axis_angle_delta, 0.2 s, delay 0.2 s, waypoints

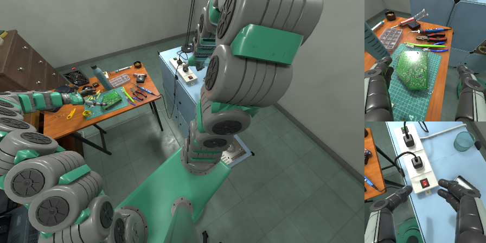R 430 -564 976, 45 -31 -84, -56 -83 0, 52, tips 0 -35 146, 12 34 146, -12 33 147. L 748 -27 870, 0 -81 -59, -100 0 -1, 126, tips 0 75 145, 12 -74 146, -12 -74 147. Camera -3 -46 1474, 36 -35 -87, -70 -71 0

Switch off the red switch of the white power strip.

right position: -0.7 -0.1 0.7; rotation: -0.23 0.83 0.50 0.6; gripper: 5.3; thumb: 0.0 -0.1 0.0; index: 0.0 0.1 0.0; middle: 0.0 0.1 0.0
left position: 0.0 -0.1 0.0; rotation: -0.95 0.31 -0.09 0.9; thumb: 0.0 0.0 0.0; index: 0.0 0.0 0.0; middle: 0.0 0.0 0.0
